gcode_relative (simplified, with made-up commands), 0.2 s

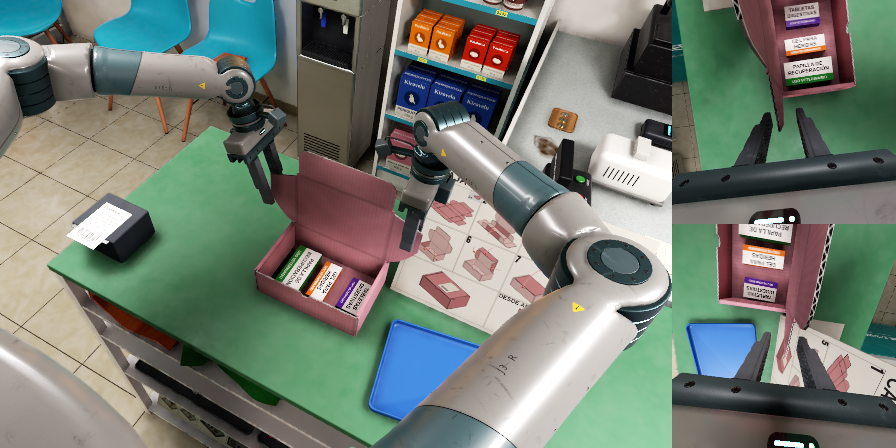R 699 -149 187, 1 1 -100, 100 2 1, 44. L 693 164 152, 1 -28 -96, -100 -3 0, 40. Base. Camera 83 -266 888, 60 27 -75, 47 -88 6

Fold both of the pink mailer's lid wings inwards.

T1 G91 G1 X0.6 Y-0.1 Z-0.5 A0.0 B0.0 C0.0 S3.8
T2 G91 G1 X0.1 Y0.9 Z-0.1 A0.0 B0.0 C0.0 S0.0
